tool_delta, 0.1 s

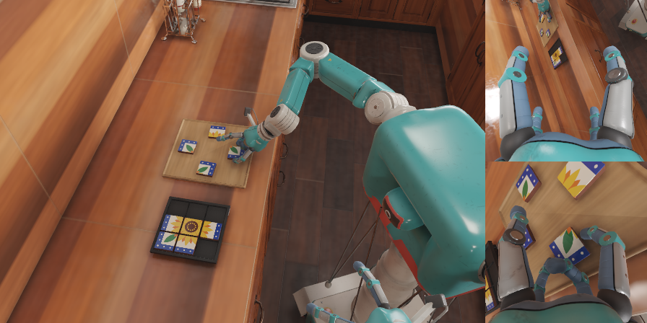R -18 1053 910, -64 76 9, 76 65 -11, 46, tips 0 -76 122, 36 0 123, 0 -17 79, -37 0 124. L 177 700 258, -34 67 66, 92 37 10, 126, tips 0 73 123, 73 0 123, 0 -73 123, -73 0 123. Base. Camera 1076, 0 77 63, 100 0 0

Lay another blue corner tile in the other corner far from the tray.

R500502502500500500501t500499500i500500500m500500500r500500500 L500500500 B500500500
